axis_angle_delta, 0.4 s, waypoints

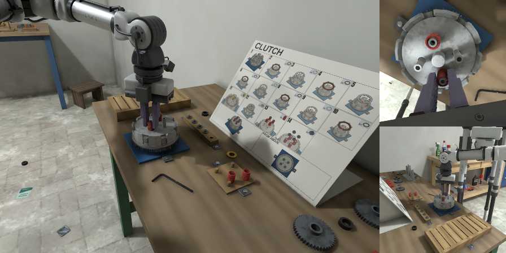R 550 -207 84, 0 1 -100, 5 -100 -1, 16. Base. Camera 71 -459 392, 83 25 -51, 31 -95 5

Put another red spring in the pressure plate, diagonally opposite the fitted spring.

position: 0.0 0.0 0.0; gripper: 2.6
